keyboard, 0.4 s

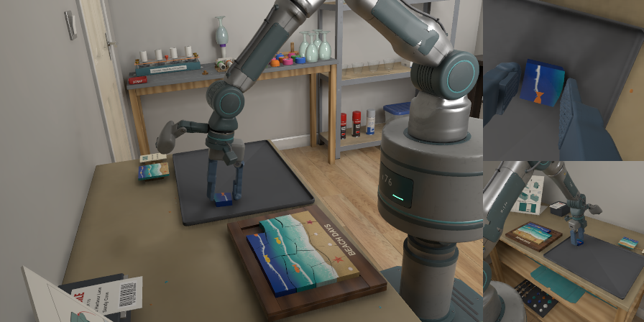R -108 485 914, -21 98 -1, -97 -21 -11, 48. Base. Camera 515, -3 40 92, 100 8 0

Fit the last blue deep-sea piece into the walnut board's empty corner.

> f2 x9
